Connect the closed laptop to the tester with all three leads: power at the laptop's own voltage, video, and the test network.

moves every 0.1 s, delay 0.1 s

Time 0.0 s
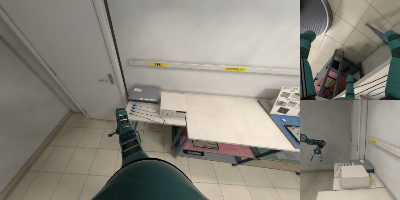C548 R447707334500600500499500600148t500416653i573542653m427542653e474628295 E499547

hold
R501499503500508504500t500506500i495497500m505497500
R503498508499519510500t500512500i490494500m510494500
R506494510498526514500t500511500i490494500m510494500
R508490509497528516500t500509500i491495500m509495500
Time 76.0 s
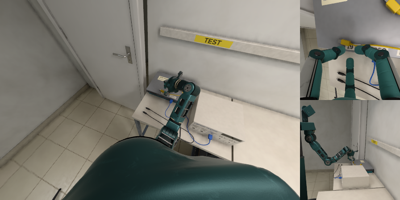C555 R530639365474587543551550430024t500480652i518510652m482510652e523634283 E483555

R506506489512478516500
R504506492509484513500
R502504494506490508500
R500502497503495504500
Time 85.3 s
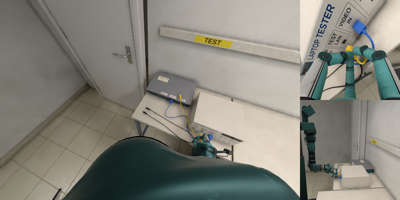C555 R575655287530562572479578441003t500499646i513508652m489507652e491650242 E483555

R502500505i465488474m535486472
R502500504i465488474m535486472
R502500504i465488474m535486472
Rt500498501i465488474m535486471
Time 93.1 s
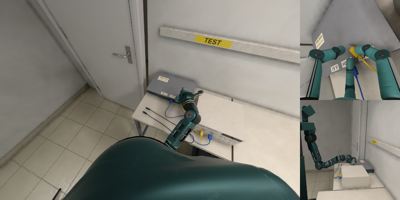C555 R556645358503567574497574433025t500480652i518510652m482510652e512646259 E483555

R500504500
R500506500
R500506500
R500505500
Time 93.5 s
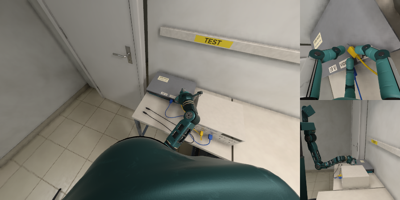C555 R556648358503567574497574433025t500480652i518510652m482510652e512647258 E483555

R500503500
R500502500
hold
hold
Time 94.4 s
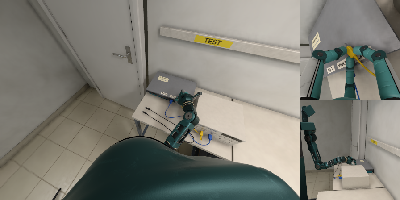C555 R556649358503567574497574433016t500484652i514508653m486508654e511647258 E483555

Rt500501499i496498498m504498498
Rt500505497i488493494m512493494
Rt500513492i477487487m523487487
Rt500521487i468481476m532482476
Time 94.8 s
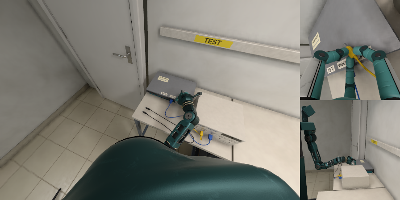C555 R556649358503567574497574433009t500492649i513508653m487508653e511647258 E483555

Rt500518488i467481474m533481474
Rt500509494
Rt500505496i467481473m533481473
Rt500504498
Rm534481473
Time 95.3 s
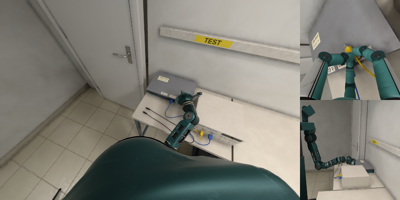C555 R556649358503567574497574433004t500502643i512507652m488507652e511647258 E483555

Ri466481473m534481473
Ri466482473m534482473
Ri466482472m533482473
Ri467482473m533482473
Rt500503499i467482474m533482474
Ri466483473m534482473
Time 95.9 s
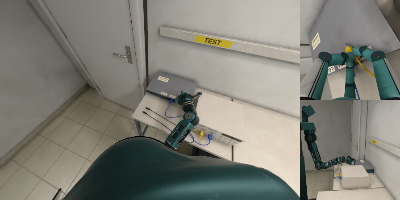C555 R556649358503567574497574433004t500502643i512507652m488507653e511647258 E483555

R500498500i466483473m534483473
R500496500t500502499i467483474m533483474
R500494500i467484474m533483474
R500493500t500501500i467484475m533484475
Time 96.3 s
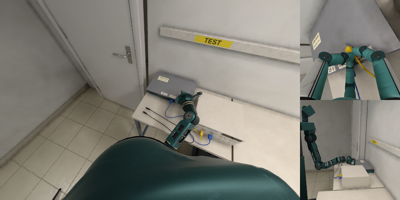C555 R556648358503567574497574433004t500502644i512507652m488507653e511647258 E483555

R500490499i467484475m533484475
R500489499i467484475m533484475
R500489500i467485475m533484475
R500490500t500500501i467485475m533485475
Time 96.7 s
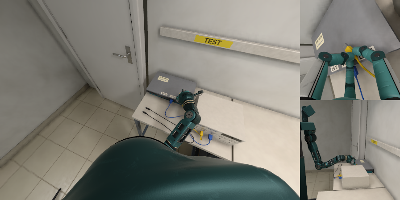C555 R556644357503567574497574433004t500502644i512507653m488507653e512646259 E483555

R500492500i467485475m533485475
R500494500i467485475m533485475
Ri467485475m533485475
Rt500499501i467486475m533486475
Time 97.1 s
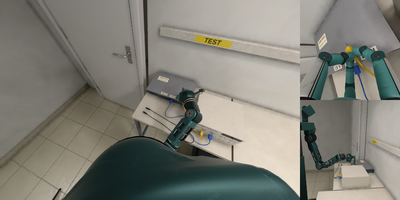C555 R556641357503567574497574433004t500502644i512507653m488507653e513646260 E483555

Ri467486476m533486476
Ri467486476m533486476
R499501497500502500500i467486475m533486475
R493507479500510500500i467486475m533486475
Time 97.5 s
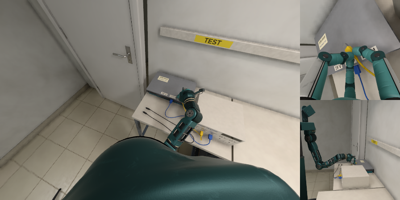C555 R556641357503567574497574433003t500501644i512507653m488507653e513646260 E483555

R486515460500519500500i467486475m534486475
R484523454499522500500i466486474m534486474
R487527460499521500500t500499501i466486474m534486474
R493525473499516500500i466486474m534486474
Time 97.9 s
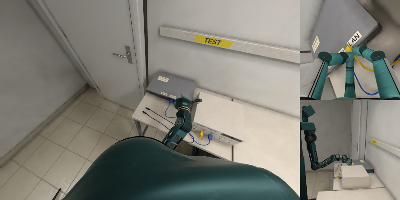C555 R552647344519568571482574435003t500501644i512507652m488507653e499650246 E483555

R498521486499510500500i466486474m534486474
R501513496499505500500i466486474m534486474
R502506501t500499502i466486474m534485474
R501501502i465486473m535485473
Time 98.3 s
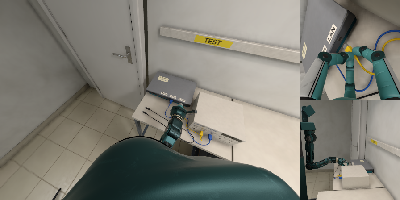C555 R550655336531568566471573438003t500501644i512507652m488507653e491650235 E483555

Ri465486473m535485473
Rt500499501i466486474m534486474
Rt500498501i467487475m533486475
Rt500497502i468487477m532487477
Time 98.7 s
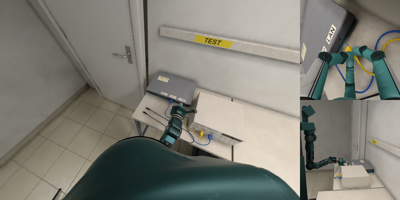C555 R551656336531568566471573438003t500500645i512507652m488507653e492650236 E483555

R501500503i468487477m532487477
R503500506t500499501i467487476m533487476
R504500508i467487476m533487476
R504500507i467487476m533487476
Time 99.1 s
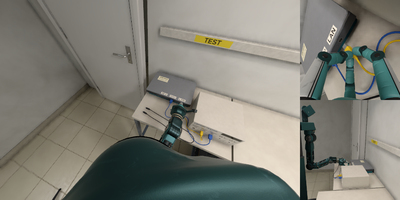C555 R552656338531568566471573438004t500498646i512507652m488507652e493650238 E483555

R503500507501500500500i468487476m532487476
R502499506i468487476m532487476
R502500505i468487477m532487477
R502500505i468487476m532487476
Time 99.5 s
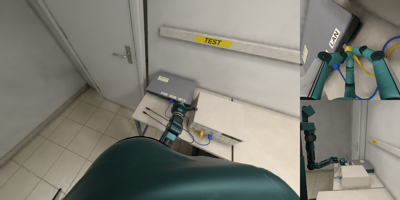C555 R553656341531568567471573439004t500498646i512507652m488507652e494650240 E483555

R502500504i467487476m533487476
R502500504i467487476m533487476
Ri467487476m533487476
R501500501t500507494i472484479m528484479
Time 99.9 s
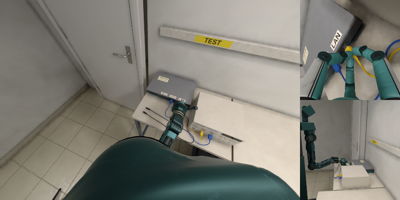C555 R554656343531568567471573439004t500498646i512507652m488507652e496650241 E483555

R500500500
hold
Rt500503498i469482476m531482476
Rt500503499i468482475m532482475
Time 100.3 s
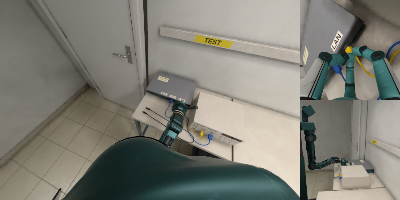C555 R554656343531568567471573439005t500504641i512507652m488507652e496650242 E483555

Ri468481474m533481474
R500500501
R501501503m532481474
R502501505t500502499i469482475m531482475
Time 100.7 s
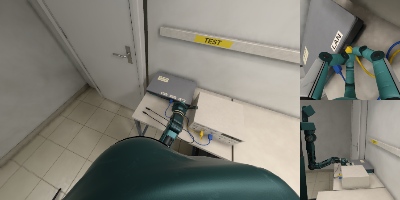C555 R554656343531568567471573439006t500504641i512507653m487507653e496650242 E483555

R503501506t500501500i470483477m530483477
R503500507t500500501i471483478m529483478
R504501508
R504501509i471483479
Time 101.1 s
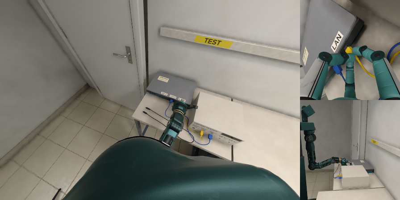C555 R555656345531568566471573439006t500504641i513507653m487507653e497650244 E483555

R504501509t500499502m529483479
R504502509
Ri472484479m528484479
hold
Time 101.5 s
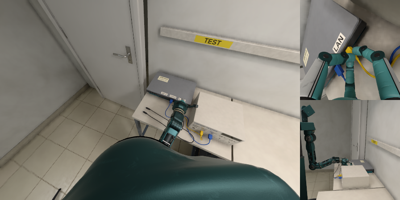C555 R555656346531568566471573438006t500504641i513507653m487507653e498650245 E483555

hold
R502502504t500496504i476486483m524486483
R501501502t500494505i478487486m522487486
R500501500t500493506i480489488m520489488
R499501499i482490489m518490489
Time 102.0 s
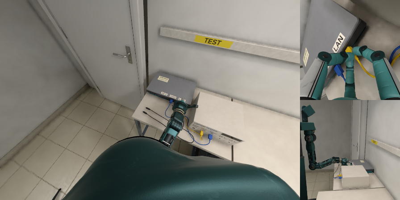C555 R555656345531568566471573438003t500500644i513507653m487507653e497650244 E483555

Rt500497502i483490490m517490490
Ri484491491m516491491
Rt500498501
Ri485491491m515491491
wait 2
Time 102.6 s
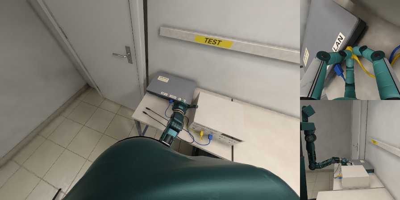C555 R555656345531568567471574439007t500495648i513508653m487507653e497650243 E483555

Ri485491492m515492492
hold
hold
Rt500499500
Ri485492492m514492492
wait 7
R500501500i486492492
R500501501t500496502i491495495m509495495
Rt500490504i499499498m501499498
R499500499t500487504i504502499m496502499
R499500498t500490503m496502500
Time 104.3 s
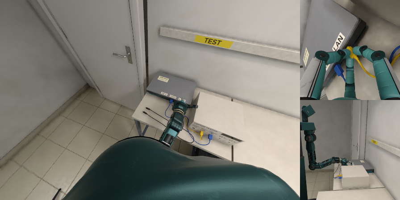C555 R555656345531568567471574439011t500490650i514508653m487508653e497650244 E483555

R498499496i503502500m496502500
R497495494
R496493491m499500500
R495492489
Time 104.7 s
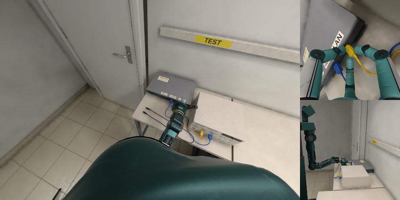C555 R554655344531568567471573439023t500481653i517510652m483510653e496650242 E483555

R495491488
R495491489
R496493491
R498495495
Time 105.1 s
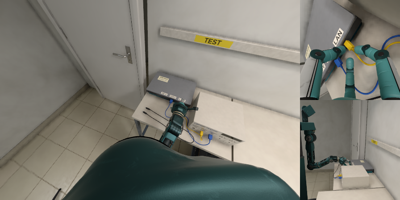C555 R551651338531568567471574439023t500480653i517510652m483510652e493650238 E483555

hold
hold
hold
R493492501493493502500
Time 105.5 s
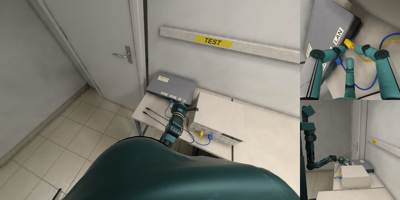C555 R551651337531568567471573439023t500480653i517510652m483510652e493650238 E483555

R485483503487486503500
R480482503484482504500
R479487502483481504500
R478490502482480504500
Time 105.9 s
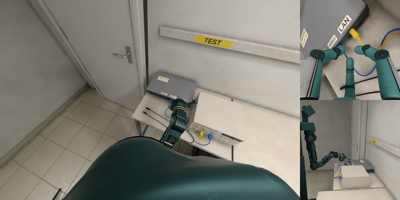C555 R544645338515580558482560422023t500480653i517510652m483510652e500650247 E483555

R477492502481480504500
R478495503481480504500
R480496502482481504500
R484497501486486504500
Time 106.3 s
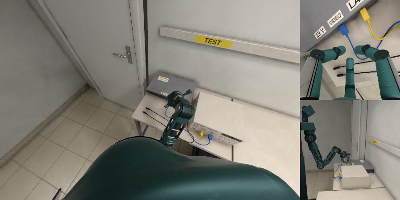C555 R533642339495594533508533406023t500480653i517510652m483510652e513644268 E483555

R489497500491491503500
R494499500496495501500
hold
R500500500
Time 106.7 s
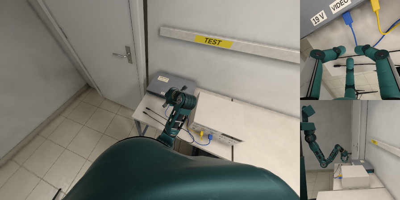C555 R530642338491597524516525405023t500480653i517510652m483510652e516641272 E483555

hold
Rt500499500
Rt500491503i508504503m492505503
Rt500470506i526515506m474515506
Rt500449503i544525503m456525503
Rt500448497i547527497m453527497
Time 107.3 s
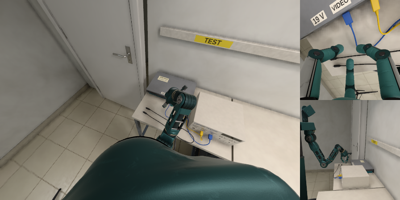C555 R530642338491597524516525405043t500470656i525515656m475515656e516641273 E483555

Rt500465494i533519494
Rt500481495m483510495
hold
hold
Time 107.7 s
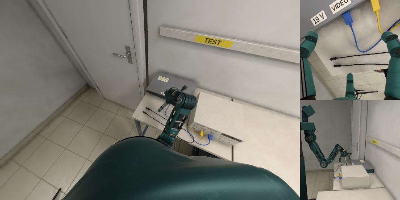C555 R530642338491597524516525405148t500416653i571541653m429541653e516641273 E483555

Rt500500499
Rt500508501i498499500m502499500
R497501499501497501500t500514500i493496500m507496500
R494501498502494501500t500513500i490494500m509495500
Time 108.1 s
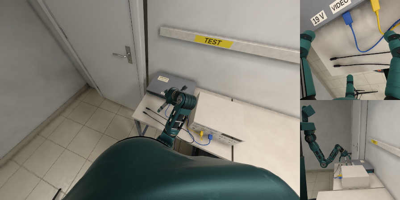C555 R530642338490597524516526405147t500419653i571541653m429541653e516642272 E483555

R493501498502493501500t500509499i491495499m509495499
R493501498503493501500t500506499i491495499m508495499
R493501498503493501500t500505500i490494500m509495499
R493501497503492501500t500505500i489494500m510494500
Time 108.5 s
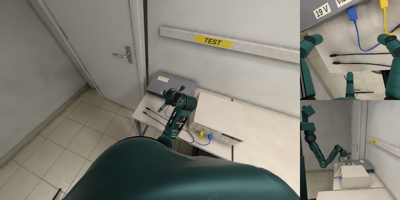C555 R527642338487596526524529407123t500431652i560535652m439535653e515642271 E483555

R493501497503492501500t500505500i489494500m511494500
R493501497502493501500t500507500i489494500m511494500
R493501498502493501500t500508500i489494500m511494500
R494501498503493502500t500508501i489494498m511494500
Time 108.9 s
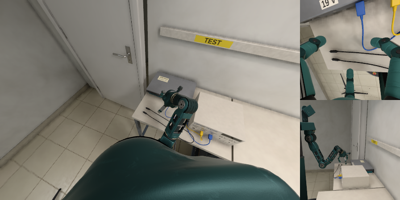C555 R523642337482594529535533413096t500439652i546527652m453527652e515643268 E483555

R494501498503493502500t500508500i490494493m510494495
R493501498503492501500t500508500i490494489m510494490
R493501497503492501500t500509500i489494487m511494486
R493502497503493502500t500512495i490494490m510494488
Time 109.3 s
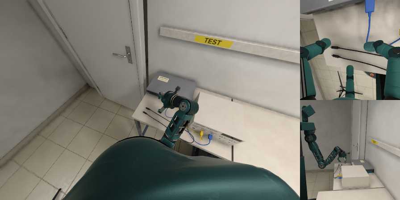C555 R521643336477593530543538418071t500448652i534520646m465520648e514644267 E483555

R493502498502493502500t500512491i491495494m510494493
R493502498502493501500t500511488i492495498m509495498
R494503498503493501500t500511489i495497500m510494500
R494503498503492501500t500510492i496498500m505497500
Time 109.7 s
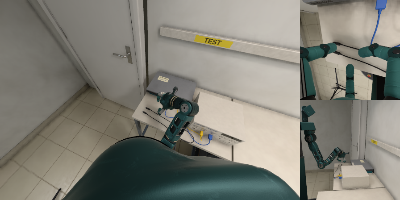C555 R518644335472591531551541424044t500462644i523513636m477513637e514644266 E483555

R493503498503492502500t500508496i496498500m504498499
R493504497503493502500t500506499i496498500
R493506497503493502500t500505500
R493506498503493502500t500505500
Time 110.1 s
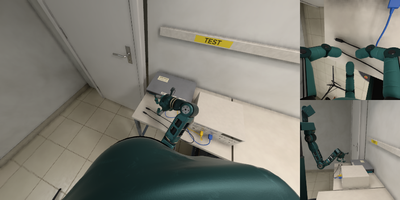C555 R515645334467589532558546433028t500473637i518510637m483510636e513645264 E483555

R493506498502493502500t500506500
R493507498502493501500t500501499i498499499m501499499
R493508498502493501500t500502498i496498497m505497498
R493509498502493502500t500500499i499500500m500500501
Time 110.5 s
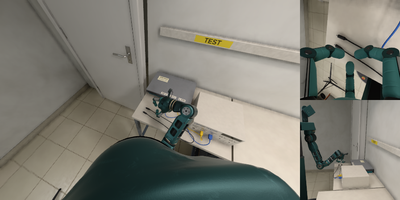C555 R511648333461586531564550442022t500479636i516509636m484509636e512646262 E483555

R493509498503493502500t500503499i498499499m502499499
R494510498503493502500t500501501i502501501m498501501
R494511498502492502500t500502501i502501501
R493511497502492502500
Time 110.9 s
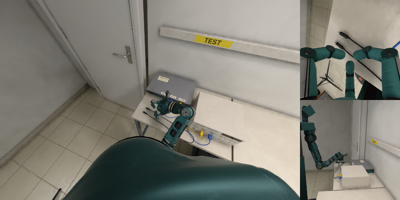C555 R508652332455584530568554451019t500481636i514508635m485509636e511646261 E483555

R493511497503493502500
R494510498502494502500
R496507499501496502500
R497505499501497501500
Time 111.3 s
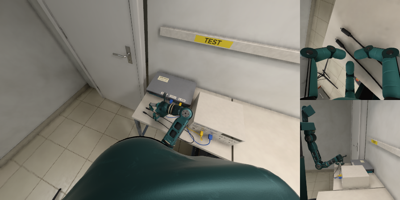C555 R505657331450582528571557459020t500482636i516509636m484509636e510647260 E483555

hold
hold
hold
R494503510
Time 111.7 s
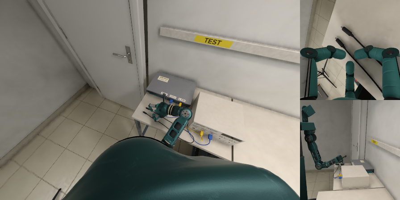C555 R505658331448581528572558462020t500482636i516509636m484509636e510647260 E483555

R488506519500499500500
R485507522
R486507521
R489508516
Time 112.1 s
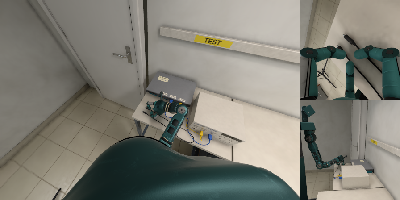C555 R500660337448581527572558462020t500482636i516509636m484509636e509646263 E483555

R492508510
R496507505
R499506502501500501500
R500505501
